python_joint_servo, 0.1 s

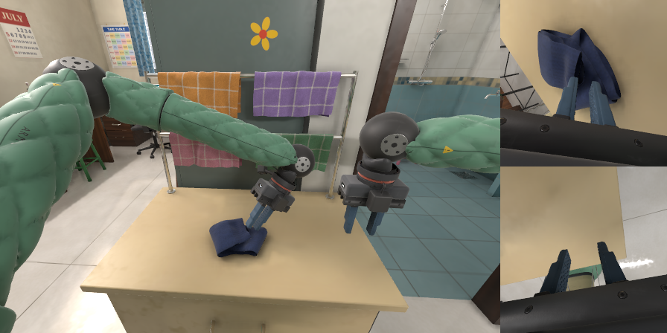R joints 114 57 -98 136 -73 89 -102, 519 -200 912, 0 0 -100, 0 -100 0, 39. L joints 115 20 -114 112 120 -101 111, 582 40 845, -28 51 -81, 39 -71 -59, 18. Torso joints 443. Base. Head 6 26. Camera 152 6 1233, 89 9 -44, 10 -99 0
right.servo_j([1.994, 1.000, -1.717, 2.370, -1.267, 1.556, -1.789])
right.gripper.move(0.039)
left.servo_j([2.003, 0.350, -1.996, 1.963, 2.095, -1.766, 1.945])
left.gripper.move(0.018)
torso.move(0.443)
base.move(0.000, 0.000, 0.000)
head.move(0.101, 0.449)

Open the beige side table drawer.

right.servo_j([1.994, 0.999, -1.717, 2.371, -1.267, 1.556, -1.788])
left.servo_j([2.007, 0.355, -1.975, 1.963, 2.086, -1.742, 1.947])
